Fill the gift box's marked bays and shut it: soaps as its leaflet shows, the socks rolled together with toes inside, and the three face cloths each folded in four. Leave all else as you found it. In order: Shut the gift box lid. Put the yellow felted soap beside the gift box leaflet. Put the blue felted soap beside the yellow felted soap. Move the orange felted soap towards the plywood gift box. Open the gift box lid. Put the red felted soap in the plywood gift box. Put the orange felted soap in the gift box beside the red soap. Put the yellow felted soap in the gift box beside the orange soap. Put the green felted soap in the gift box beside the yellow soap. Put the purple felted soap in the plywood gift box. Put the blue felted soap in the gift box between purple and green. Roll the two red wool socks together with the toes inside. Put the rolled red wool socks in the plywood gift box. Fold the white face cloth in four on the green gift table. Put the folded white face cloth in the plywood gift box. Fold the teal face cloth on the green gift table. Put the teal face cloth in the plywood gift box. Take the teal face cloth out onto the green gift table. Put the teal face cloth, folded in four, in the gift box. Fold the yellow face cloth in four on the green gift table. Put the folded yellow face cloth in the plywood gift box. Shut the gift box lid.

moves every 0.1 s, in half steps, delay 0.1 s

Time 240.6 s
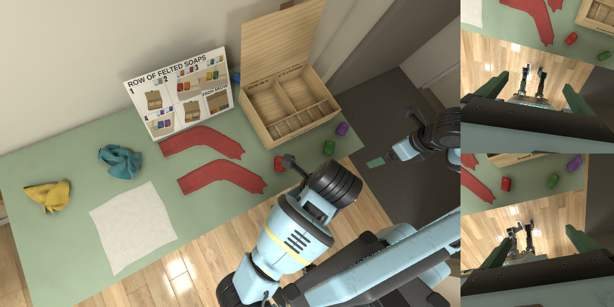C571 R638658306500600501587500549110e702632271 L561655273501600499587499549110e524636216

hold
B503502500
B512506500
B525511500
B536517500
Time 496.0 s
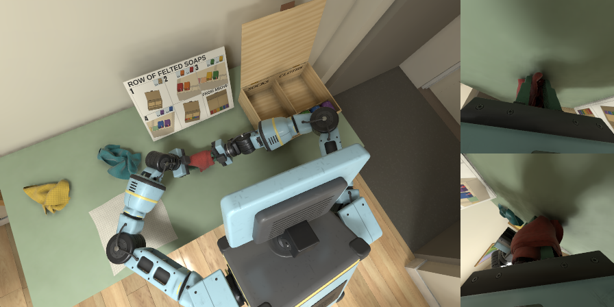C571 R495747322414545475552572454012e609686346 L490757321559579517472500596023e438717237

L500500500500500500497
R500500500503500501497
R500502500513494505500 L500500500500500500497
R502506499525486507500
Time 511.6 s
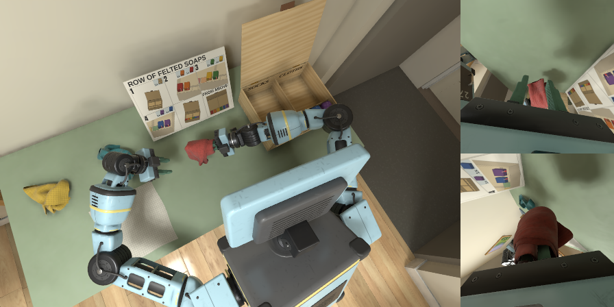C571 R494726329409538482542580457004e616679346 L466728310559579517472500596036e431704227

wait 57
R503496503513496505500
R507492506525490509500
R508492508530488509500
R506490508532490508500
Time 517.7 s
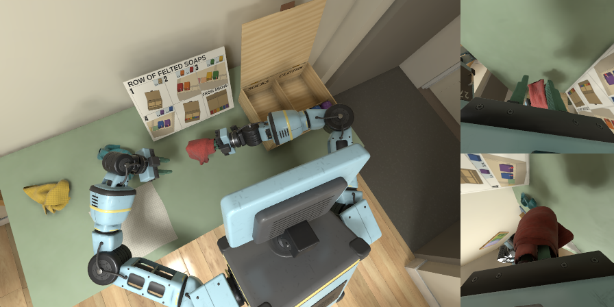C571 R495725330408536482540587470004e618679346 L466728310559579517472500596036e431704227

R506492508532490508500
R508492508532490508500
R508490508532490508500
R508490508531488507500
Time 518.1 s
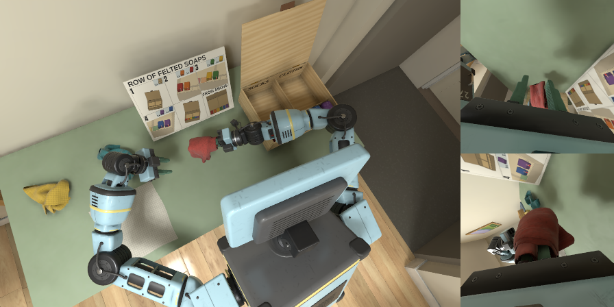C571 R497723332408535484536593495004e620679346 L466728310559579517472500596036e432704227

R508492508531488507500
R506492508532490508500
R508492508532490508500
R508492508531490507500
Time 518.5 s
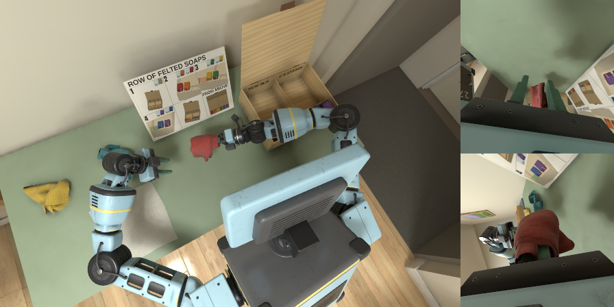C571 R498721333407534485530593521004e622678346 L466728310559579517472500596036e431704227

R508492508531490507500
R508492508532490508500
R506490508532492508500
R506490508531492507500
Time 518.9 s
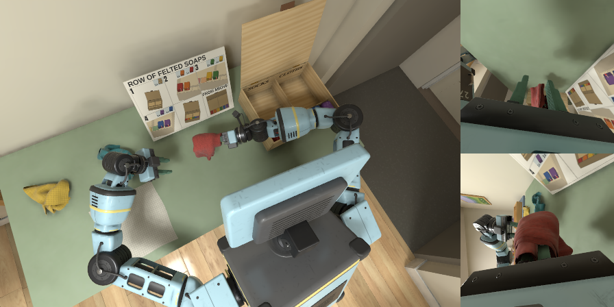C571 R500720335406532487523586545004e625678346 L466728310559579517472500596036e432704227

R507492506531490507500
R509492505531490507500
R508490508532490508500
R508490508532492508500
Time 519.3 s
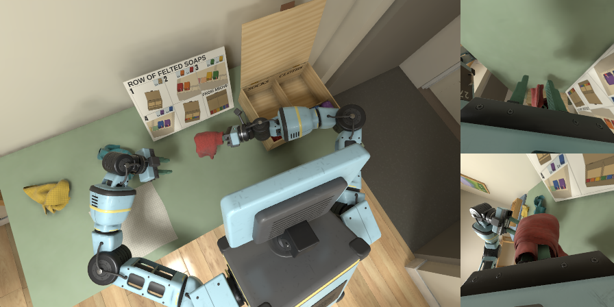C571 R502718337406531488516573566004e627678345 L466728310559579517472500596036e431704227

R508492508533492506500
R508492508533492506500
R508492508531492507500
R507492506531490507500
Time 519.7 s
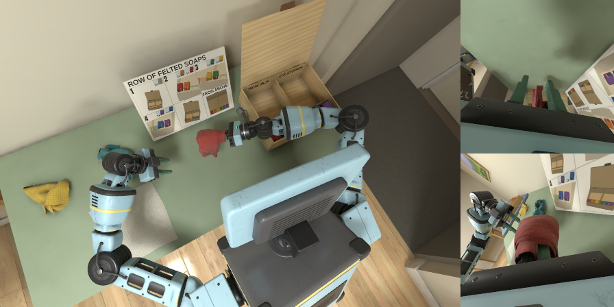C571 R504716338405529490508555583004e630678345 L466728310559579517472500596036e432704227

R507492506533490506500
R508490508533492506500
R508490508533492506500
R508492508533492506500
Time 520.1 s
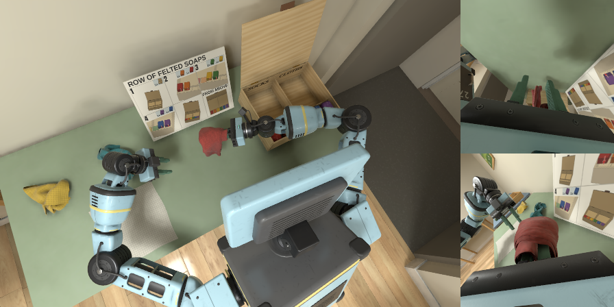C571 R505714340405528490500533595004e632678345 L466728310559579517472500596036e432704227

R509492505533492506500
R509492505533492506500
R508492508533492506500
R508492508532494504500
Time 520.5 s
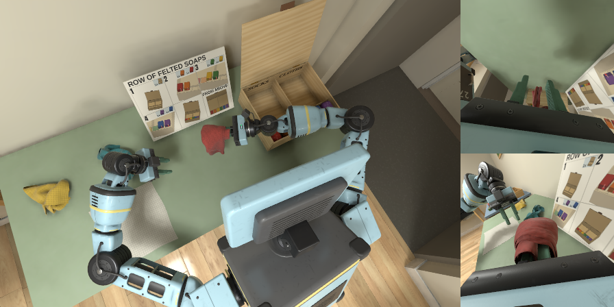C571 R507712341404527492493507600004e634678345 L466728310559579517472500596036e432704227

R507492506532494504500
R507492506533492506500
R509492507533492506500
R509490507533494506500
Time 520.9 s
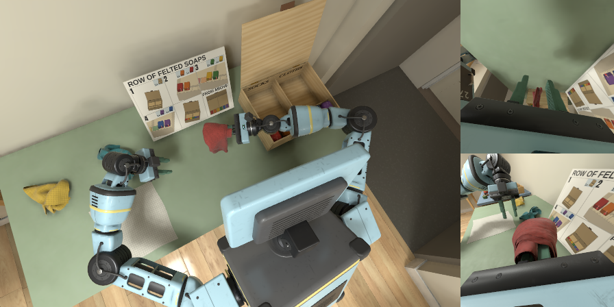C571 R508710342404526493489485598004e636678344 L466728310559579517472500596036e432704227

R507490506533494506500
R507492506530492505500
R505496502518496501500
R503498501
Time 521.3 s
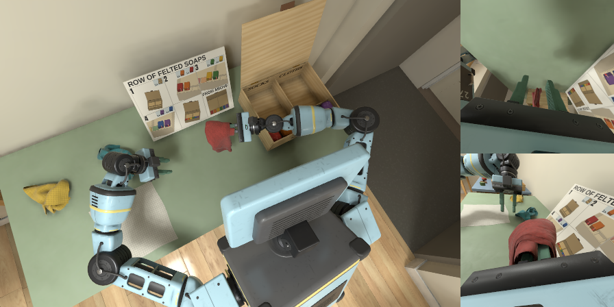C571 R510708344403524494485461591004e639678344 L466728310559579517472500596036e432704227

hold
hold
hold
hold
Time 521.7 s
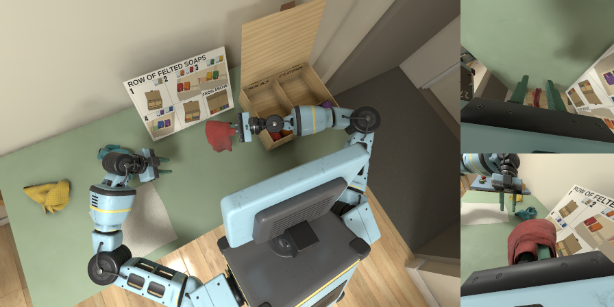C571 R511708344403524495485459590004e639677343 L466728310559579517472500596036e432704227

hold
hold
hold
hold
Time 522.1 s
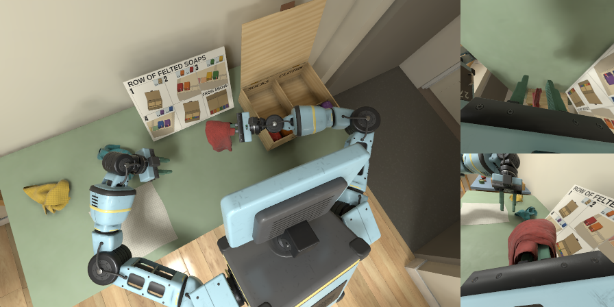C571 R511708344403524495485459590004e639677344 L466728310559579517472500596036e432704227

hold
hold
hold
hold
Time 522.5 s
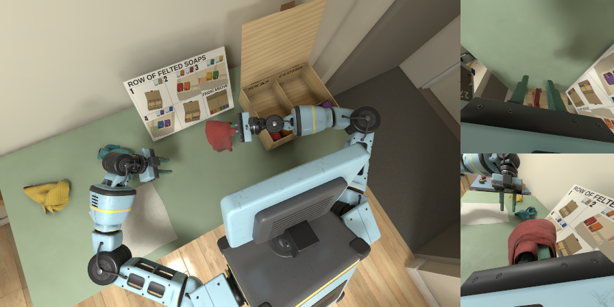C571 R511708344403524495485459590004e639677344 L466728310559579517472500596036e431704227

hold
hold
hold
hold
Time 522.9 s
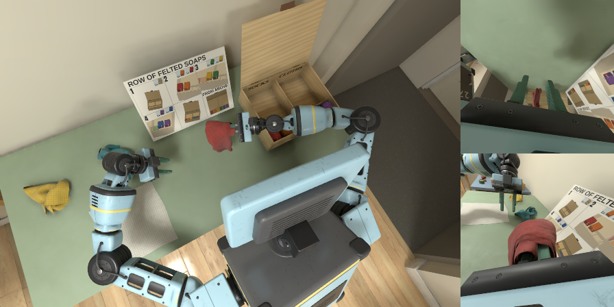C571 R511708344403524495485459590004e639677344 L466728310559579517472500596036e431704227

hold
hold
hold
R500500500498500501500
R497500499486502502500
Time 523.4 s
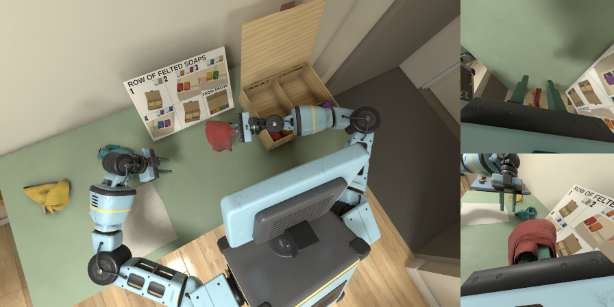C571 R511708344403524495485459590004e639677344 L466728310559579517472500596036e431704227

R497500499472506501500
R496500500465508499500
R496500502463508500500
R496498502464508502500
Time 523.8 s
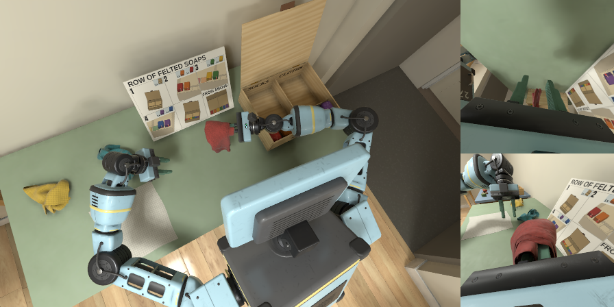C571 R510708344403522494489479597004e639680344 L466728310559579517472500596036e431704227

R497498503464508502500
R497498503463508500500
R497500503463508500500
R497498503464508502500
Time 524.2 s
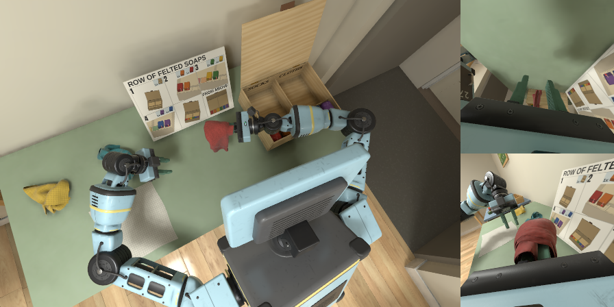C571 R509708344402520494495504600004e639683345 L466728310559579517472500596036e431704227

R497500503464506502500
R497500503463506500500
R497500503461508501500
R499498503452510499500
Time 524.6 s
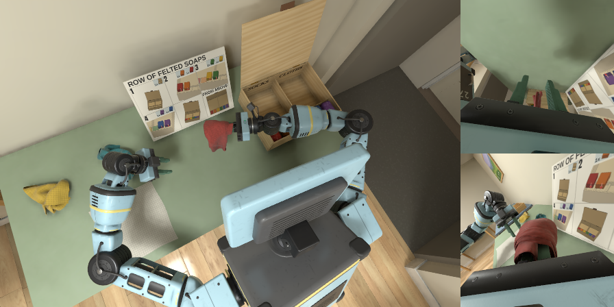C571 R509708345401516494500535594004e639687345 L466728310559579517472500596036e432704227

R501500502440510497500
R500498500435510495500
R500500500435510495500
R499500498437510494500
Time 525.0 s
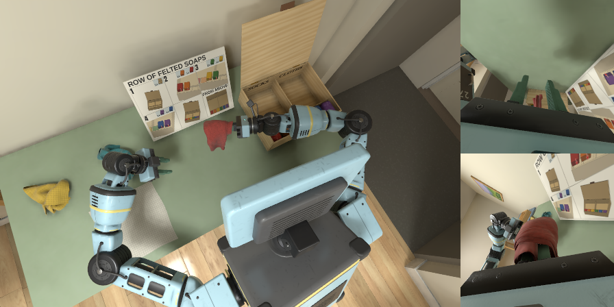C571 R509707346401515494507573568004e639688345 L466728310559579517472500596036e432704227

R500500500437510494500
R500500500435510495500
R500500500436510497500
R500500500438512496500
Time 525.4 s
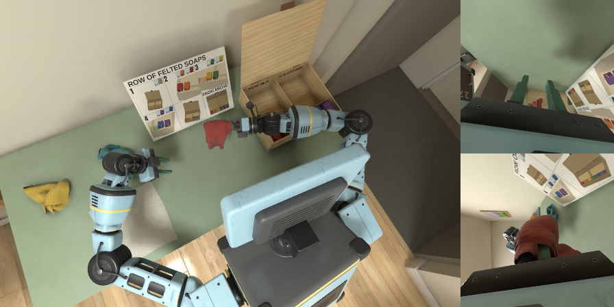C571 R509708345401515494514596524004e639687345 L466728310559579517472500596036e431704227

R500500500437512494500
R500500500437510494500
R500498500436510497500
R500500500435510495500
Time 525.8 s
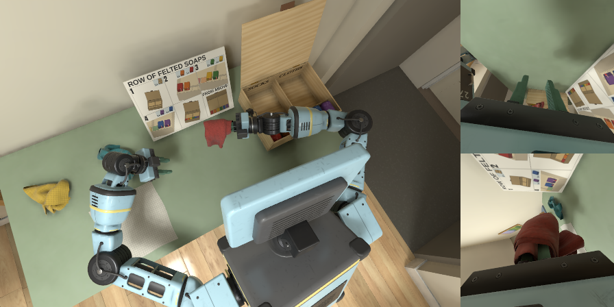C571 R509707345401515494516595474004e639688345 L466728310559579517472500596036e431704227

R500502500437510494500
R500500500438510496500
R500500500436510497500
R501498502435512495500
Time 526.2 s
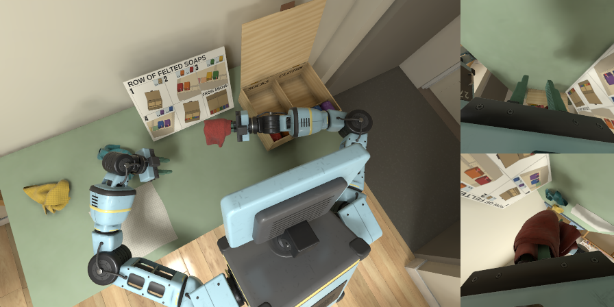C571 R509708345401515494515570431004e639687345 L466728310559579517472500596036e432704227

R500498500441510494500e497480499 Le500502500
R500500500464506498500
Re497490499
Re499490498
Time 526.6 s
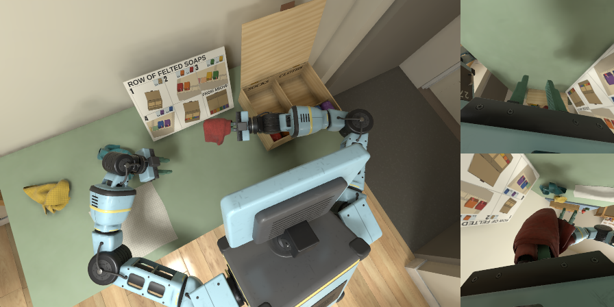C571 R509708345401515494512542410004e639686345 L466728310559579517472500596036e432704227

Re497486499
Re497488499
Re497488499
Re497488499
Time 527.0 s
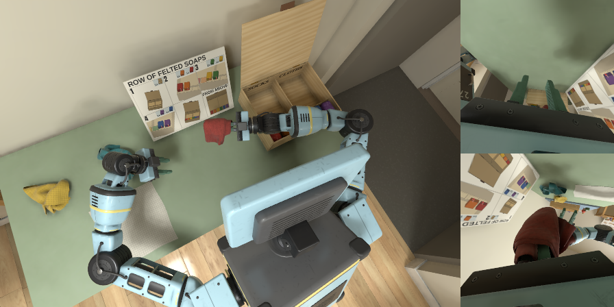C571 R509708345401515494512542410004e639686345 L466728310559579517472500596036e432704227

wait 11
R480518500497500493500
R461538501494500485500e456504508
R459544500495500483500e448494506
R464546498497500482500e448474500 Le500496500
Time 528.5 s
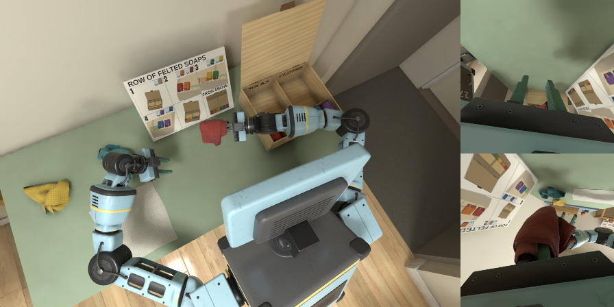C571 R504712345402520494514540409004e634686346 L466728310559579517472500596036e432704227

R471542497497500484500e449468498 Le498498501
R474548496498500486500e454480498
R480544493501500487500e461484499
R484540494501500487500e464484498
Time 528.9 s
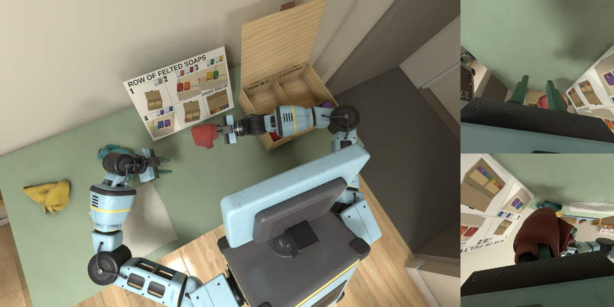C571 R497722345405532493519535408004e623681346 L466728310559579517472501596036e431704227

R488540492501500487500e467492499
R492536492502498488500e472494495
R497534493501498491500e479498496
R500528494501498493500e486498497
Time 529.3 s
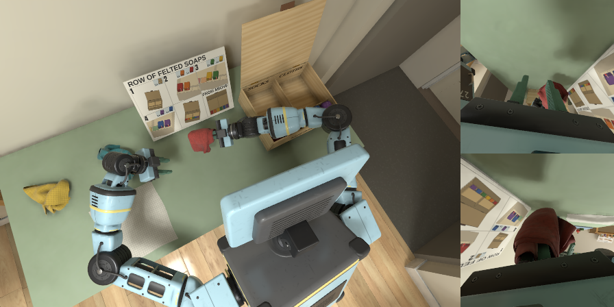C571 R494730343409540493522534409004e615679346 L466728310559579517472500596036e431704227

R502518495
R501504497
hold
hold
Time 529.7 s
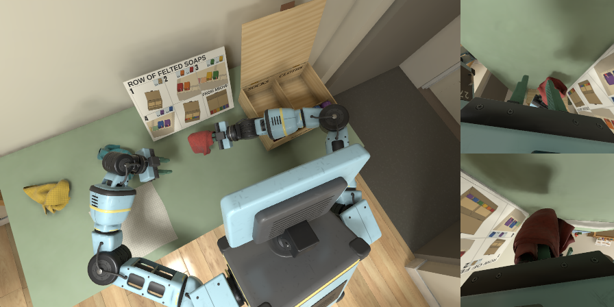C571 R494735342410544492525534409004e614679346 L466728310559579517472500596036e431704227

hold
hold
hold
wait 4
R503520492498498496500e492502497
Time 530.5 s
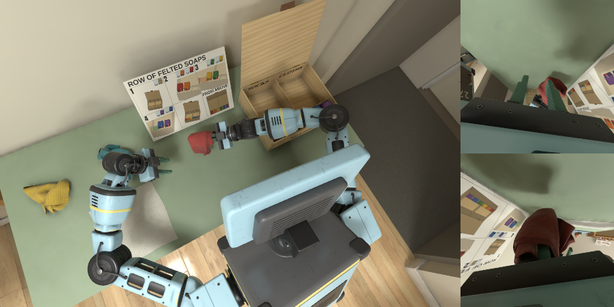C571 R494735342410544492525534409004e614679346 L466728310559579517472500596036e431704227

R507538482500496494500
R510544476501492493500
R510540472501492493500
R511532469501492493500
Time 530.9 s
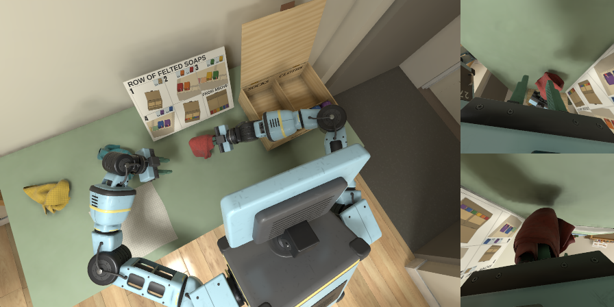C571 R495740340412546490528533410004e612681346 L466728310559579517472500596036e431704227

R510524468502492495500
R509520464500490496500e494500496
R509518464498490496500e491494495
R505510476e494496496
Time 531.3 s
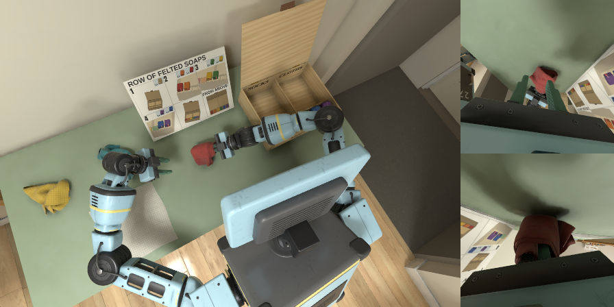C571 R497747333415550485535533412004e611682346 L466728310559579517472500596036e432704227

hold
hold
hold
hold
